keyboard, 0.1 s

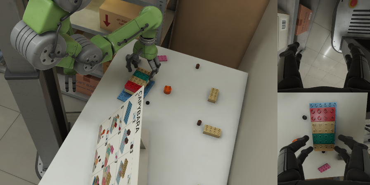R 73 937 839, -4 99 -12, -88 3 48, 78, tips 18 -47 147, 18 47 146, -18 39 147, -18 -40 147. L -289 1291 1083, -9 99 12, 8 13 -99, 126, tips 18 74 147, 18 -74 147, -18 -74 147, -18 74 147. Base. Camera 1815, 5 79 61, 100 -6 0

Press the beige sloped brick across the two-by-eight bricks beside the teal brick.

R> r5 q1 j1 z4 thumb 0 2 0 index 0 -2 0 middle 0 1 0 ring 0 -1 0
